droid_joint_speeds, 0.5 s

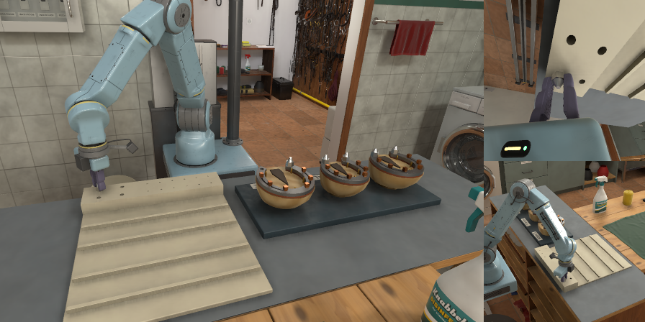R joints 20 28 -31 117 8 48 -17, 371 -305 59, -1 0 -100, 86 50 -1, 17. Torso joints 438. Base. Camera 1159 -196 486, -85 30 -44, 31 95 3

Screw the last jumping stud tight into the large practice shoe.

[-0.05, -0.09, -0.05, -0.05, -0.13, 0.15, 0.02, 1.00, 0.000, 0.000, 0.000, 0.000]
